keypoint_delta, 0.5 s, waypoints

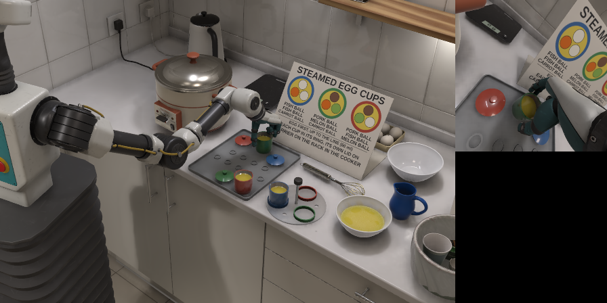R 129 1182 1698, 0 100 0, 73 0 68, 73, tips 15 3 125, 24 91 126, 7 91 126, -10 40 66, -21 39 59. Base. Camera 1236, 0 59 81, 100 0 0

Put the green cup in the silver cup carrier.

R500500500519500517481500483t500512500i500487500m500488500r500500500l500500500 B500500500
